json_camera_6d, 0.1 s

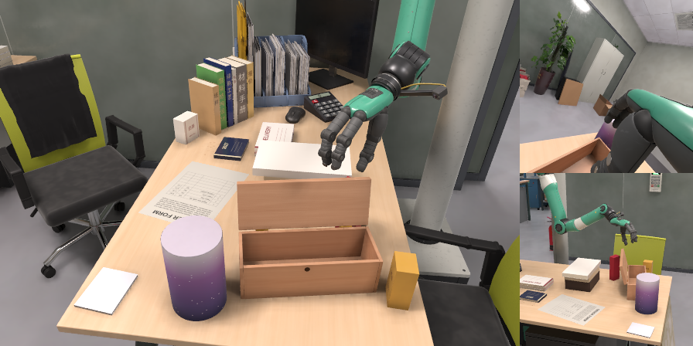R 183 -24 838, -28 94 21, -72 -6 -69, 80, tips 21 8 154, 30 108 155, 6 108 154. Camera 1452, 0 -83 -55
{"arm": {"position": [0.183, -0.024, 0.838], "rotation": [0.633, 0.340, -0.695, -0.722, -0.064, -0.689], "gripper": 0.080, "thumb": [0.021, 0.008, 0.154], "index": [0.030, 0.108, 0.155], "middle": [0.006, 0.108, 0.154]}}

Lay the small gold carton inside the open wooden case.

{"arm": {"position": [0.208, 0.008, 0.825], "rotation": [0.741, 0.332, -0.583, -0.626, 0.028, -0.779], "gripper": 0.080, "thumb": [0.022, 0.007, 0.153], "index": [0.030, 0.108, 0.155], "middle": [0.006, 0.108, 0.155]}}
